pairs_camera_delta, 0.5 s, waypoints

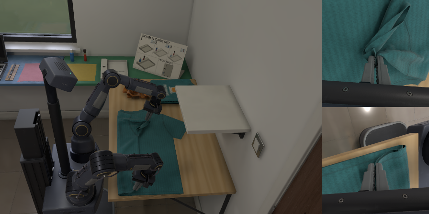R -130 422 1545, -45 71 54, -89 -34 -29, 3. L -88 74 1930, -38 74 56, -93 -31 -21, 4. Base. Camera 2172, 9 -76 -64

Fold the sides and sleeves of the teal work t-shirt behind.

R: position x=+9 y=+8 z=+2 rotation rx=+0.7 ry=-11.2 rz=+7.1 grip=+2 | L: position x=+13 y=+7 z=+12 rotation rx=+2.1 ry=-10.4 rz=+4.2 grip=-4 | base forward=+0 left=+0 turn_left=+0.0
